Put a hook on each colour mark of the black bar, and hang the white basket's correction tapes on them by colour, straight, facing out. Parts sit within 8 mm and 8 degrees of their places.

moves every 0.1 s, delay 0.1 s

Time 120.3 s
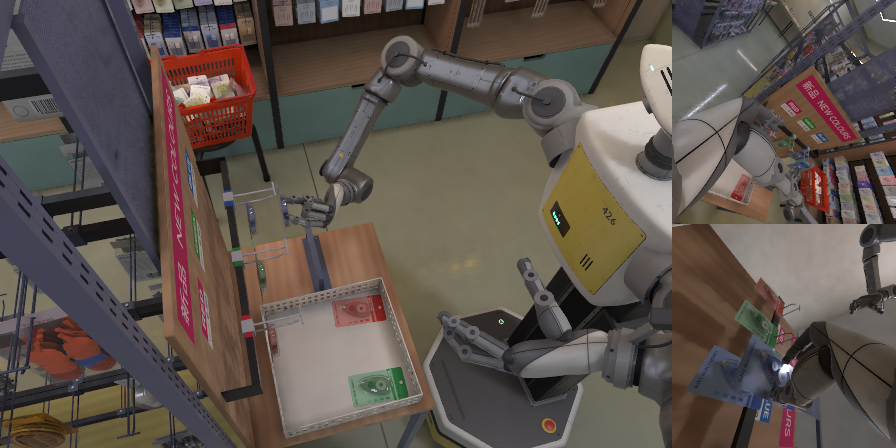C555 R473734425410459484526479406024t514525634i516581635m507548568r489546560e546702513 L550647326456519588579462548103t509510633i525388635m506387635r489387631e614693243

R493502498t498511498
R495502498t498512498
R496502499t498512498
Rt498511498
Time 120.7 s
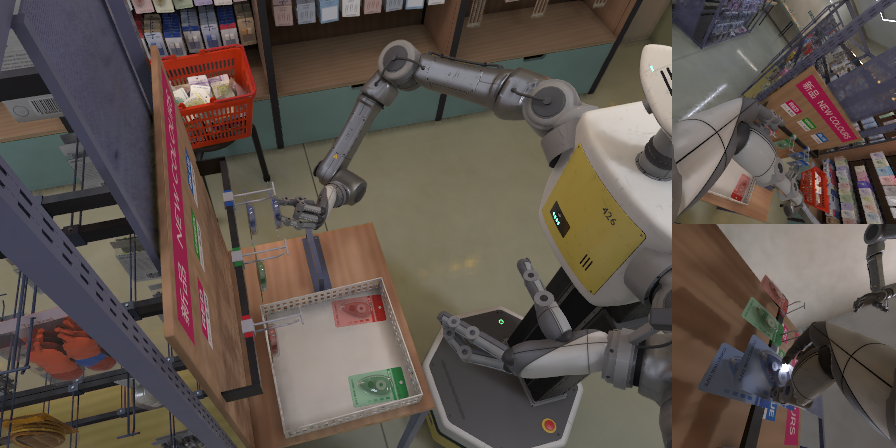C555 R469735424410459484526479406023t514525634i516581635m507548568r489546560e544703511 L550647326456519588579462548103t509510633i525388635m506387635r489387631e614693243

Rt498511497i502489498
Rt498511497
Rt498511497
R500499500t498512498i501490499
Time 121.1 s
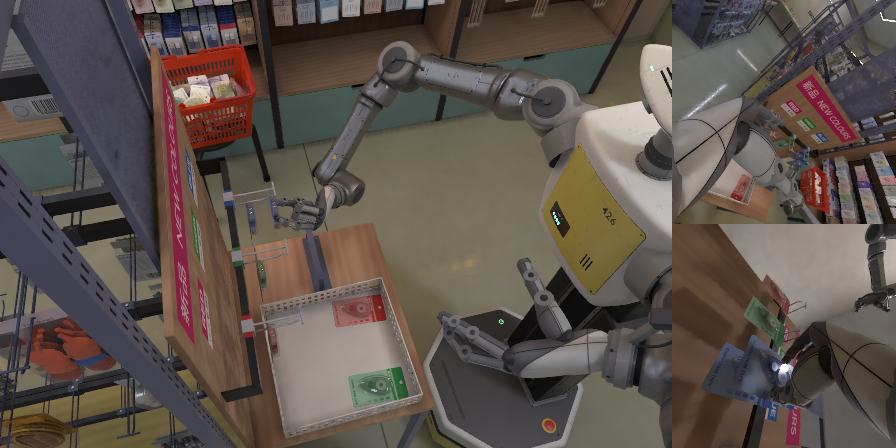C555 R469736424410459484526479406024t514525634i517581635m507548568r489546560e544703511 L550647326456519588579462548103t509510633i525388635m506387635r489387631e614693243

R497501499t498512498
R493502498500499500500t498512498
R487502497501499501500t498511497
R484502496501499504500t498511497
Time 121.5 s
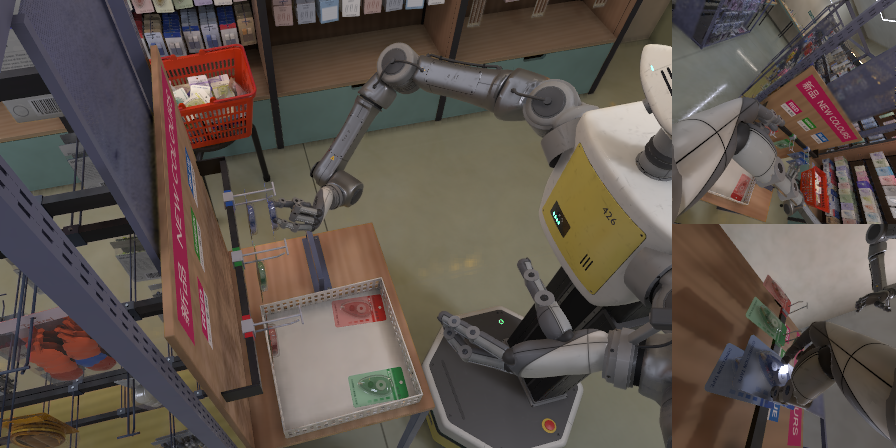C555 R466736423410459483527479406023t514525634i517581635m507548568r489546560e543704508 L550647326456519588579462548103t509510633i525388635m506387635r489387631e614693243

R485501496501500505500t498511497
R488500497501500504500t498511498
R493501498500500502500t498511498
R498503499t499511498
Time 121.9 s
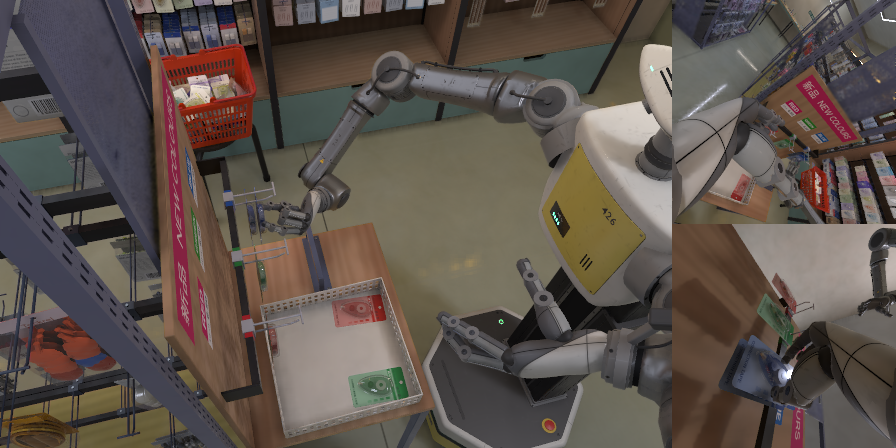C555 R460737422413454482529482406023t514525634i517581635m507548568r489546560e540707504 L550647326456519588579462548103t509510633i525388635m506387635r489387631e614693243

Rt499511498
Rt499512498
Rt499512498
Rt499511498
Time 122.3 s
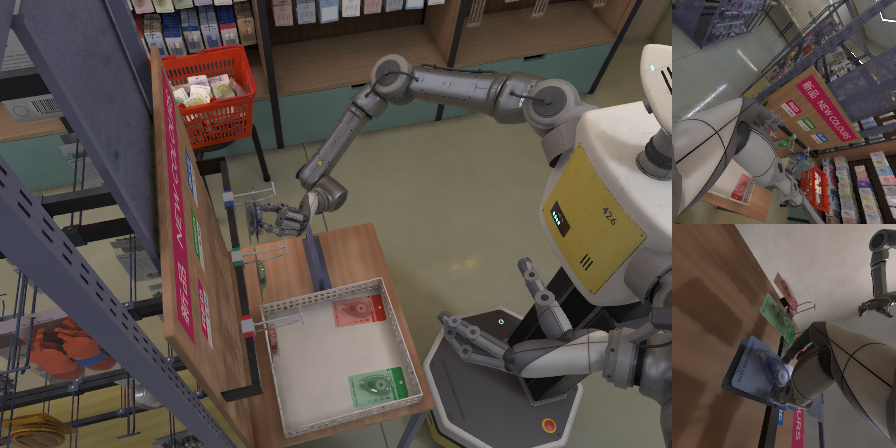C555 R459738422413454483529481406023t514525634i517581636m507548568r489546560e540707503 L550647326456519588579463548103t509510633i525388635m506387635r489387631e614693243

Rt499509499i500492499
Rt500503500i500497500
Rt500499500i501500500
Ri501501500
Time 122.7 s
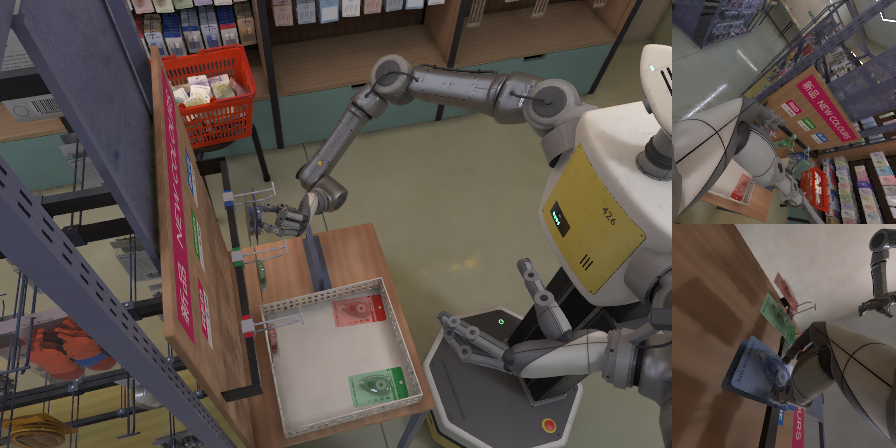C555 R459738422413454483529481406025t514524635i516582636m507548568r489546560e540708503 L550647326456519588579462548103t509510633i525388635m506387635r489387631e614693243

hold
Rt500499500i500501500
Rt500497500i500503500
Rt499491500i500507500m500499504r500499503
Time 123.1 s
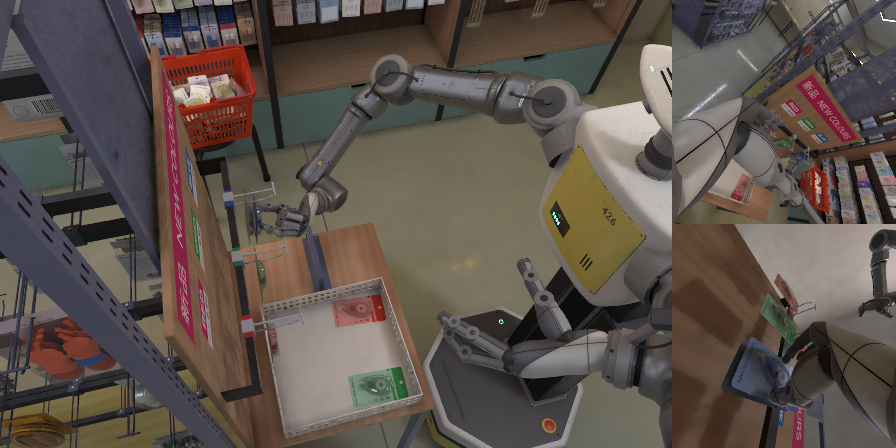C555 R459738422413454482529482406028t514522634i517584636m507548568r489546560e540707503 L550647326456519588579462548103t509510633i525388635m506387635r489387631e614693243

Rm500498507r500499505
Ri499502500m500498508r500499507
Rm500500507r500499506
Ri500498500m500501505r500499505
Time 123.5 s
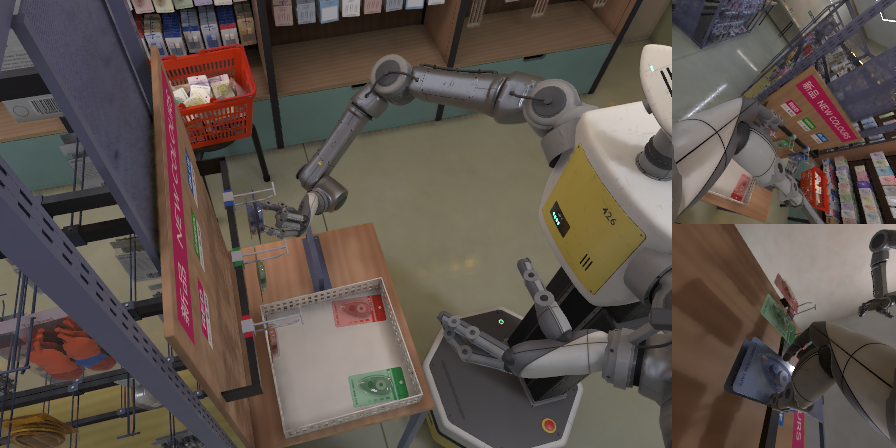C555 R459738422413454482529482406037t513514634i516589636m507546576r489545567e540707503 L550647326456519588579462548103t509510633i525388635m506387635r489387631e614693243

R502499501i500499500r500498504
R508499502m500500502r500499503
R515499504e503498505
R521499505e504496507
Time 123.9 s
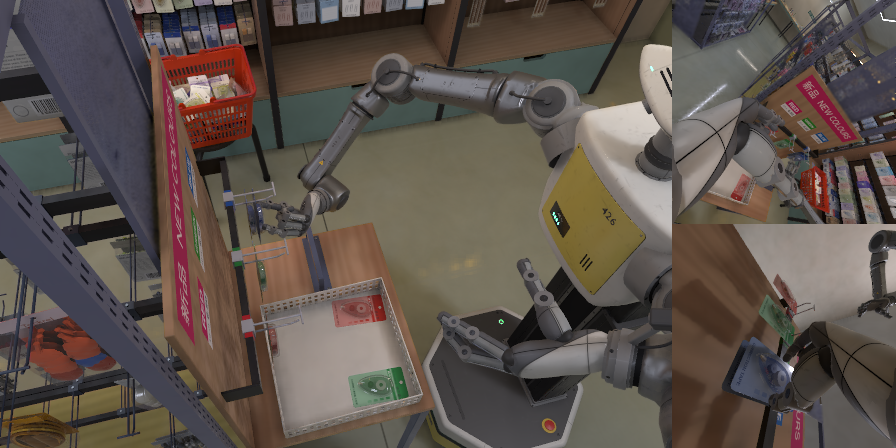C555 R462738422413454483528482406037t513514634i516588636m507547580r489543571e541707505 L550647326456519588579462548103t509510633i525388635m506387635r489387631e614693243

R523499505500500500500
R521501503501501496500
R518504500502501492500
R520509497502501488500
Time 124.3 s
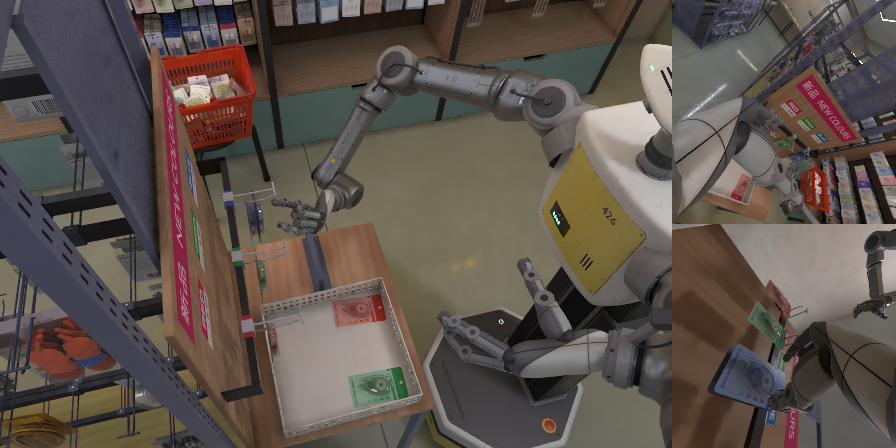C555 R471739423410460483526481405037t513514634i516588636m507547580r489544571e544704510 L550647326456519588579462548103t509510633i525388635m506387635r489387631e614693243

R523513493503501485500
R526517490503501483500
R527520488503501482500
R527521485503501482500
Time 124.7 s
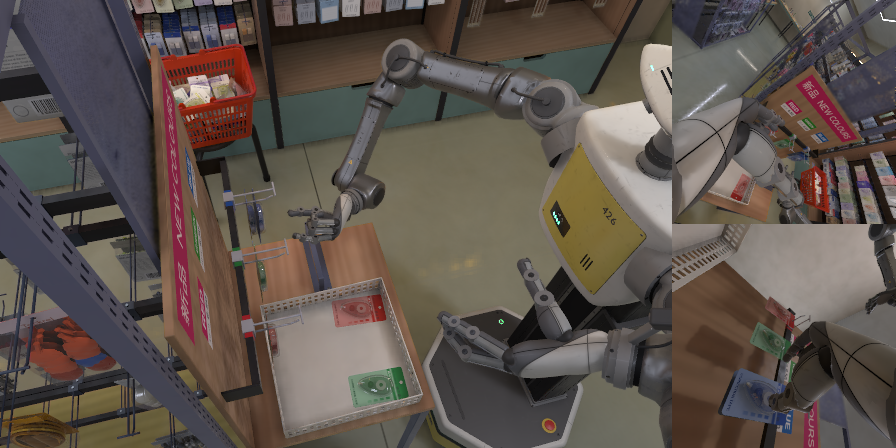C555 R481748419403484484519480404037t513514634i516588636m507547580r489544571e548704514 L550647326456519588579462548103t509510633i525388635m506387635r489387631e614693243

R526521483503500483500
R525522482503500482500e499506497
R524522481502500482500e496507493
R524522481502500482500
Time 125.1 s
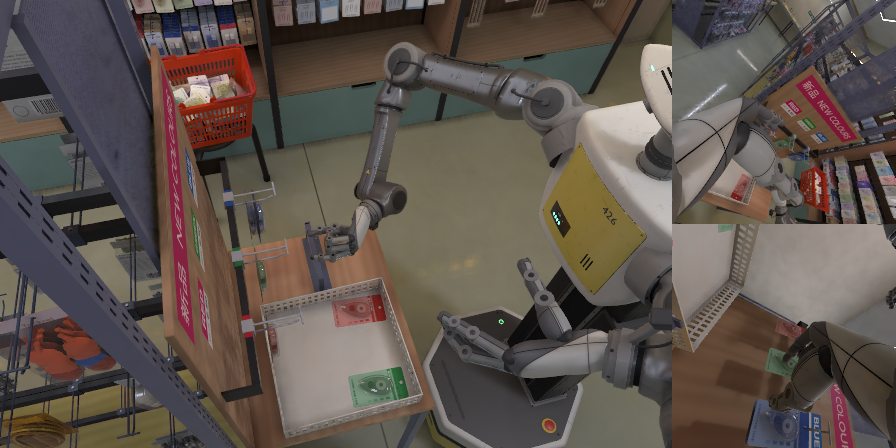C555 R491759412402511485513479403037t513514634i516588636m507547580r489544571e548707514 L550647326456519588579462548103t509510633i525388635m506387635r489387631e614693243

R525522481503500482500
R525522482503500482500
R525523484503500482500
R524524486503500482500e494508489
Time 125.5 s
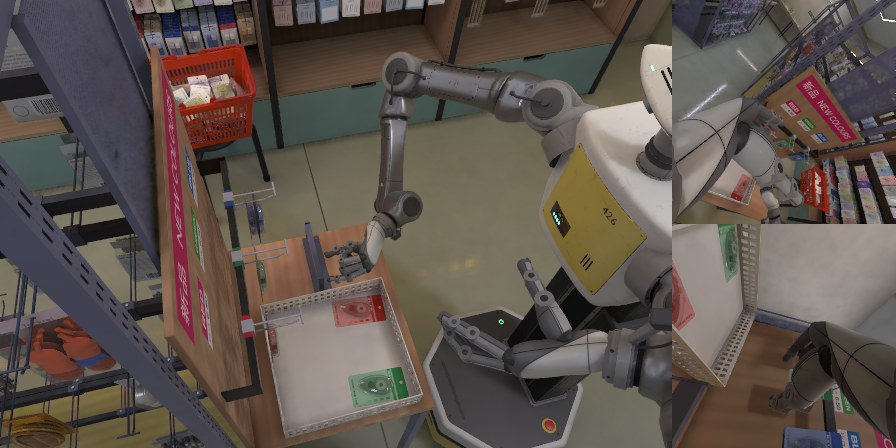C555 R503772403410541487506481402037t513514634i516588636m507547580r489544571e547712511 L550647326456519588579462548103t509510633i525388635m506387635r489387631e614693243

R523524488503500482500e492505488
R523523490504501482500e492504488
R522523491504501482500e492503488
R522524493504501482500e492502488
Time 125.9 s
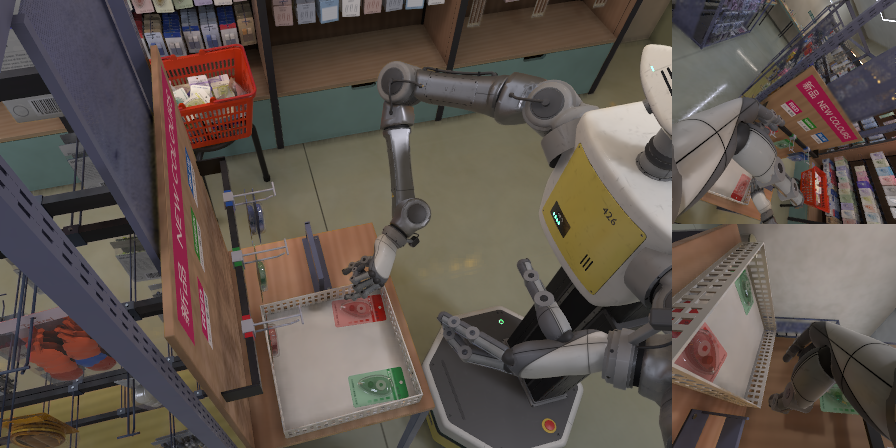C555 R512782399422562490501485401037t513514634i516588636m507547580r489544571e544714506 L550647326456519588579462548103t509510633i525388635m506387635r489387631e614693243

R521525495504501482500e491501488
R518525497505501482500
R515525498505501482500
R512523499504501484500
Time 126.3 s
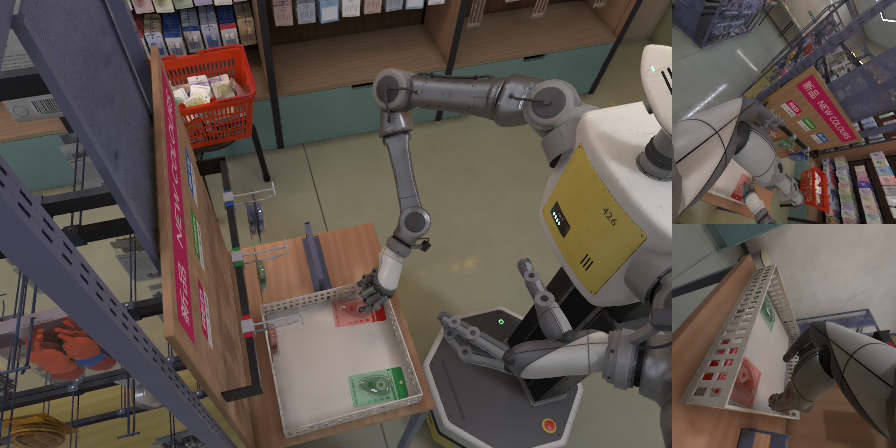C555 R520795397441581496496492400037t513514634i516588636m507547580r489544571e541714501 L550647326456519588579462548103t509510633i525388635m506387635r489387631e614693243

R507520500503501486500
R503515501503500489500
R500509500502500493500
R499504500
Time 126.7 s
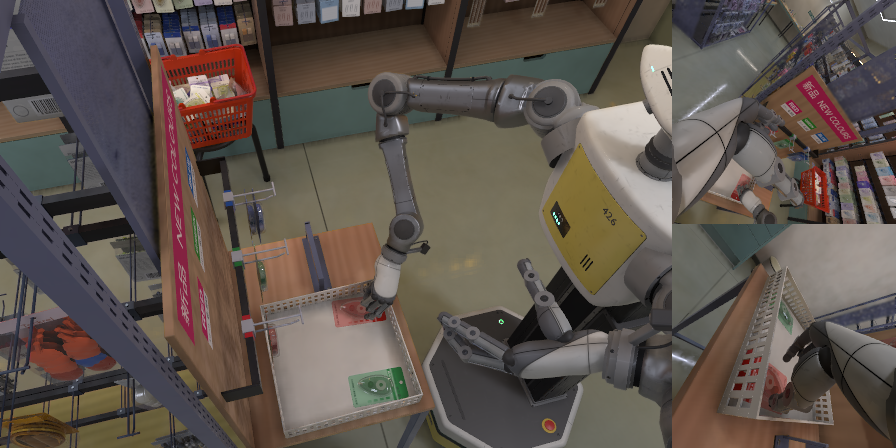C555 R522802397455589500495497400037t513514634i516588636m507547580r489544571e538713498 L550647326456519588579462548103t509510633i525388635m506387635r489387631e614693243

R500501501500500499500
hold
hold
R498502500500501500500
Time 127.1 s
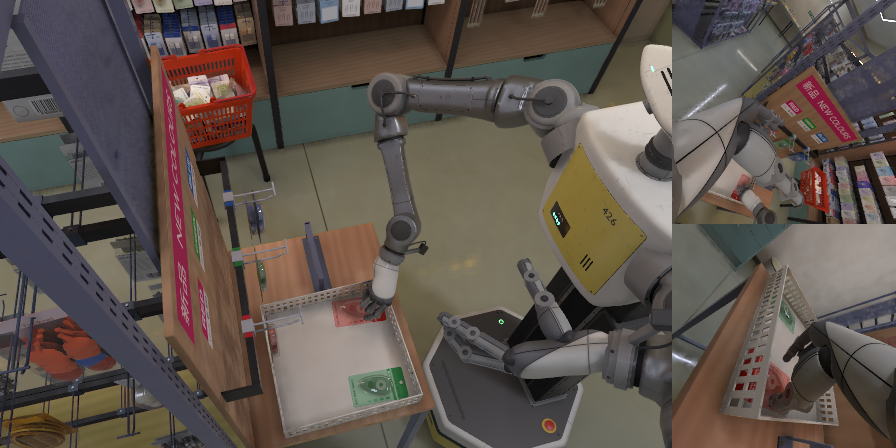C555 R522802397456590500495497400037t513514634i516588636m507547580r489544571e538713497 L550647326456519588579462548103t509510633i525388635m506387635r489387631e614693243

R496506499
R495510499
R494511500e500506496
R495510501499500500500e500505496
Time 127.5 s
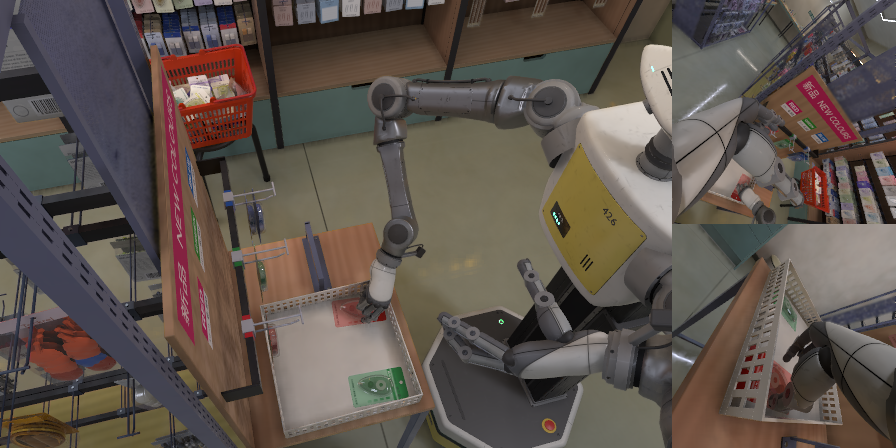C555 R519807397456590500494497400037t513514634i516588636m507547580r489544571e538716496 L550647325456519588579462548103t509510633i525388635m506387635r489387631e614693243

R497508501e501505498
Re501504499
R500500500
hold
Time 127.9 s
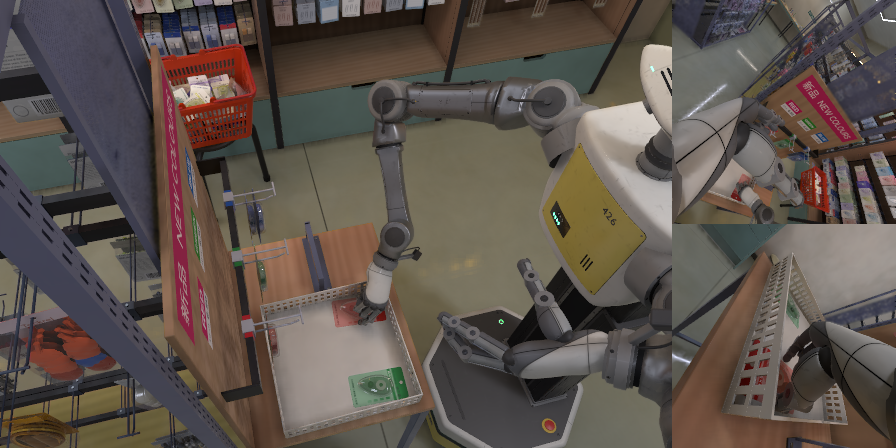C555 R518809397456590500494496400037t513514634i516588636m507547580r489544571e539717496 L550647326456519588579462548103t509510633i525388635m506387635r489387631e614693243

hold
Rt500499500i500498500
R501500501t500502500i500495500
R502500501
Ri500495500
Rt500502500i500494500
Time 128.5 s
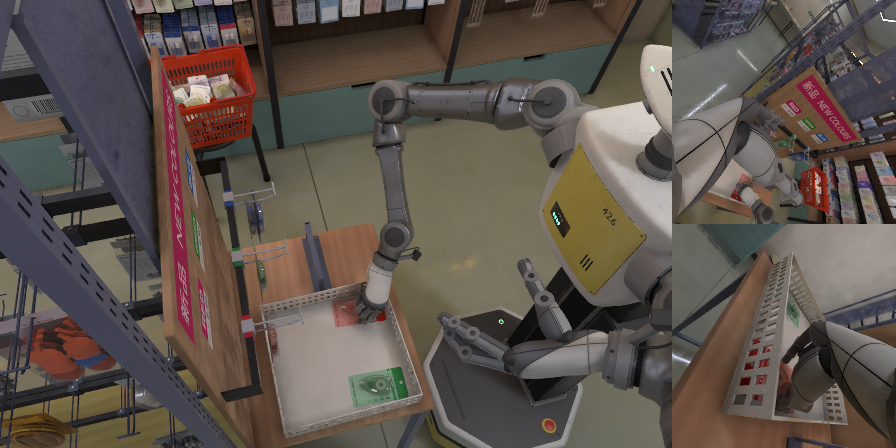C555 R519809397456590500494496400033t513515634i516583636m507547580r489544571e539717496 L550647326456519588579462548103t509510633i525388635m506387635r489387631e614693243

Rt500502500i500494500
Rt501503500i500494500
Rt501504500i500494500
Rt501504500i500494500
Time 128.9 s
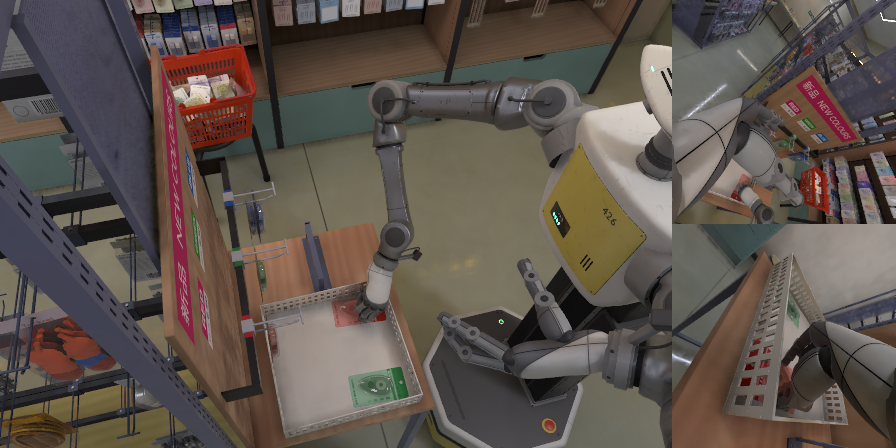C555 R519809397456590500494496400028t513517634i516577636m507547580r489544571e539717496 L550647325456519588579462548103t509510633i525388635m506387635r489387631e614693243

Rt500503499i500496499
Rt501508499i501492498m500500498r500500498
Rt501512498i502488497m500500496r500500497
R500498500t501513498r500500497
R499493499t501514498i501488497m500500497r500500497
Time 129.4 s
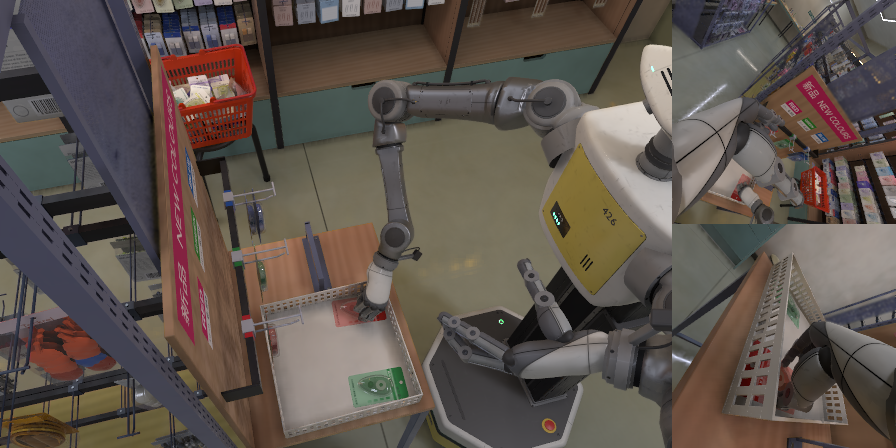C555 R519809397456590500494496400026t513519634i517575635m507547577r489544569e539717496 L550647325456519588579462548103t509510633i525388635m506387635r489387631e614693243

R499486497t501513498m500500497r500500497
R498478495t501513498m500500497r500500497
R496472494t501513498m500500497r500500497
R497475495498502499500t501513498m500500497r500501497
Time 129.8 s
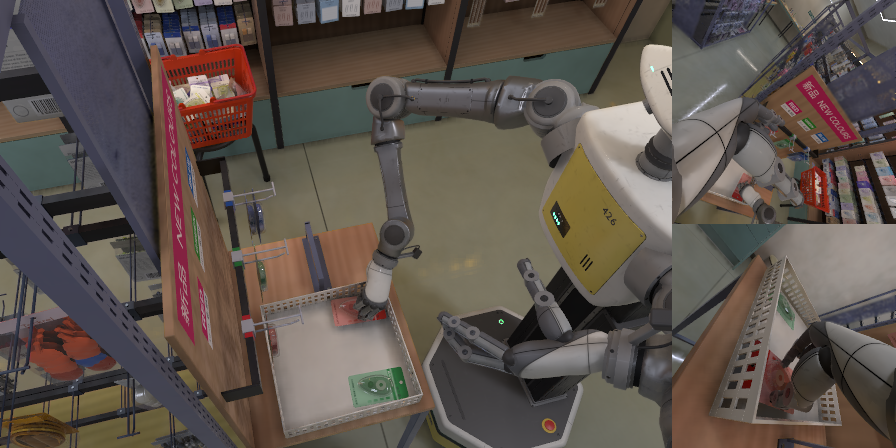C555 R517802395456590499494496400025t513519634i516574635m507547573r489544565e536711495 L550647326456519588579462548103t509510633i525388635m506387635r489387631e614693243

R498482497495505499500t501513498m500500497r500501497
R498485496492509498500t501513498m500500497r500501497
R498484495489512497500t501513498m500501497r500501498
R497483493487513497500t501513498e511515507
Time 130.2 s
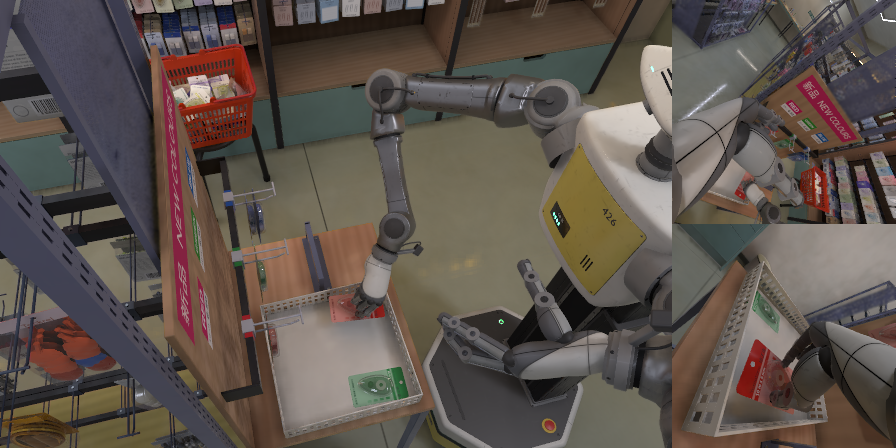C555 R516794393458591496484488402025t513519634i516574635m507547570r489545562e538712498 L550647325456519588579462548103t509510633i525388635m506387635r489387631e614693243

R497483491487514498500t501513498m500501499r500502499
R497482490487514498500t501513498m500501499
R496482489487514498500t501513498
R495482487487514498500t501513498
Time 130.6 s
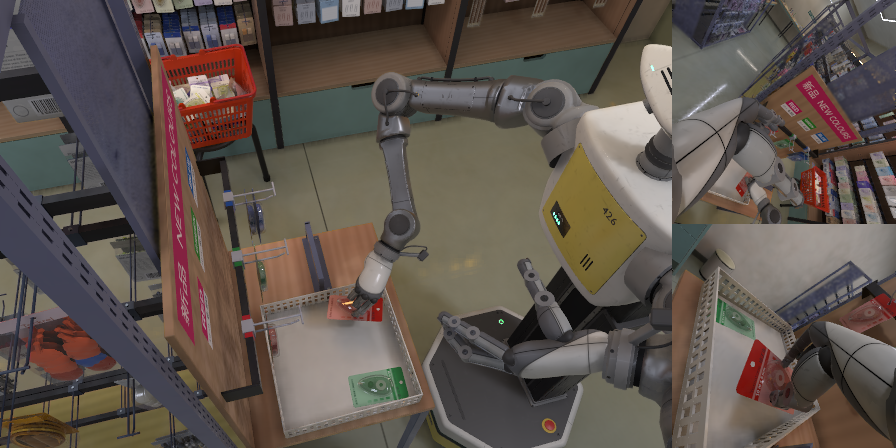C555 R514787388461591487463471412026t513519634i516574635m507549568r489547560e543720500 L550647325456519588579462548103t509510633i525388635m506387635r489387631e614693243

R496482487486514498500t500513498
R496482487486514497500t500513498
R495483487487514497500t500513498e505519490
R494483487487514498500t500513498e504519488
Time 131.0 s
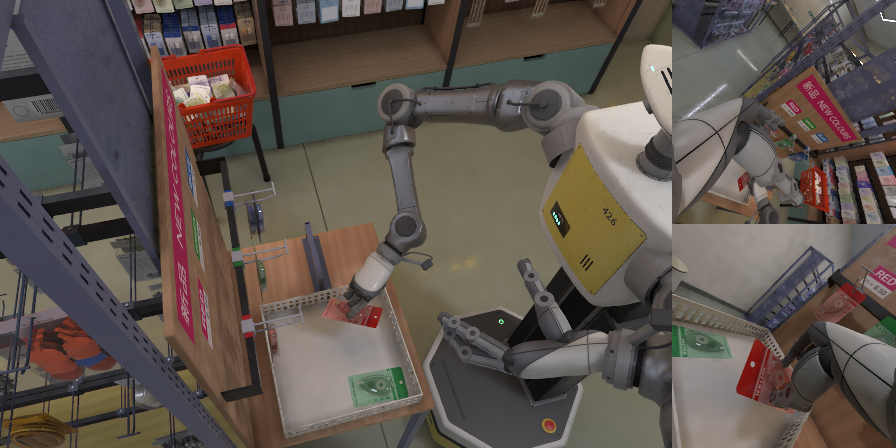C555 R512779382461589477444457429026t513519634i516574635m507549567r489547560e546728498 L550647326456519588579462548103t509510633i525388635m506387635r489387631e614693243

R494483487486513498500t500513498e506521488
R495483487486513498500t500513498e508523487
R495483488486513498500t500513498e508522485
R495484490486513497500t500513498e508521485
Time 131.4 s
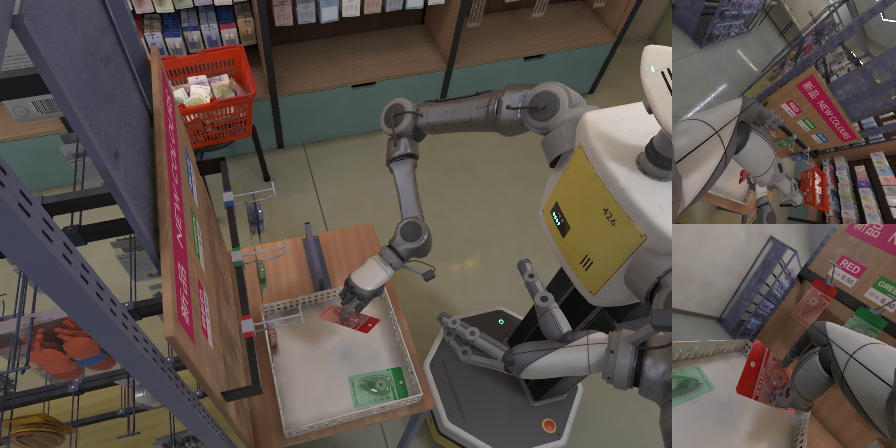C555 R509772376459585467430448451026t513519634i516574635m507549567r489547560e549737492 L550647325456519588579462548103t509510633i525388635m506387635r489387631e614693243

R495485491486513497500t500513498e508521485
R495485491486513498500t500513498e508521483
R495485492486513497500t500513498
R495484493486513497500t500513498
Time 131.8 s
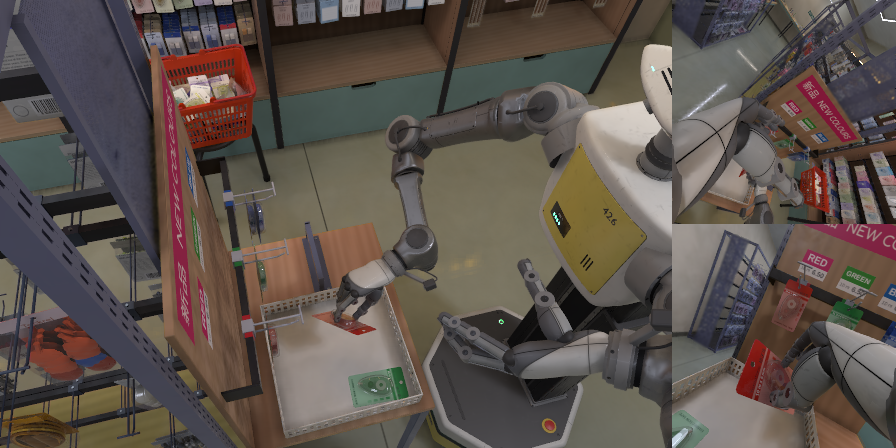C555 R506765371456579458421444477026t513519634i516574635m507549567r489547560e552746485 L550647325456519588579462548103t509510633i525388635m506387635r489387631e614693243

R496484493486513497500t500513498
R497485494486513497500t500513498
R497485494486513497500t500513498e507516476
R497485493487513497500t500513498
